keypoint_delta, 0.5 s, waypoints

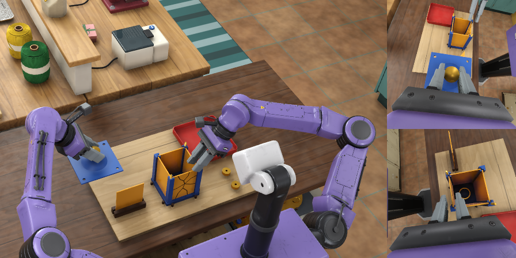R 152 1404 1232, -50 83 -27, -47 0 88, 22. L -130 1321 1178, 58 76 29, 44 0 -90, 33. Camera 1566, 7 71 70, 99 -10 0

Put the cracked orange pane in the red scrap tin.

R499504499498498499499499499 L432495477491501515507501483
